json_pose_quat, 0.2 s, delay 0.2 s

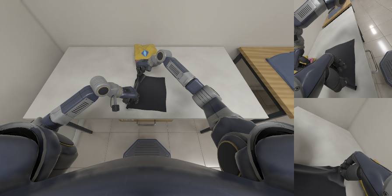R 610 51 883, 0 20 -98, 53 83 17, 0, tips 19 45 124, 23 52 126, 7 45 124, -13 47 122, -28 49 109. L 379 91 876, 1 4 -100, -40 92 3, 27, tips 12 -25 122, 24 -68 128, 3 -67 126, -13 -67 122, -28 -69 109. Base. Head 0 60. Camera 101 1 1415, 50 0 -87, 0 -100 0
{"right": {"position": [0.610, 0.051, 0.883], "rotation": [0.029, -0.276, -0.956, -0.097], "gripper": 0.000, "thumb": [0.019, 0.045, 0.124], "index": [0.023, 0.052, 0.126], "middle": [0.007, 0.045, 0.124], "ring": [-0.013, 0.047, 0.122], "little": [-0.028, 0.049, 0.109]}, "left": {"position": [0.379, 0.091, 0.876], "rotation": [0.010, -0.204, 0.979, 0.018], "gripper": 0.027, "thumb": [0.012, -0.025, 0.122], "index": [0.024, -0.068, 0.128], "middle": [0.003, -0.067, 0.126], "ring": [-0.013, -0.067, 0.122], "little": [-0.028, -0.069, 0.109]}, "base": [0.000, 0.000, 0.000], "head": [-0.002, 1.048]}

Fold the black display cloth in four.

{"right": {"thumb": [0.019, 0.077, 0.106], "index": [0.018, 0.028, 0.115], "middle": [0.005, 0.038, 0.120], "ring": [-0.013, 0.048, 0.122], "little": [-0.028, 0.050, 0.109]}, "left": {"position": [0.385, 0.117, 0.870], "rotation": [0.003, -0.139, 0.990, -0.003], "thumb": [0.014, -0.025, 0.123], "index": [0.022, -0.068, 0.127], "ring": [-0.013, -0.068, 0.122], "little": [-0.027, -0.070, 0.109]}, "head": [0.000, 1.046]}
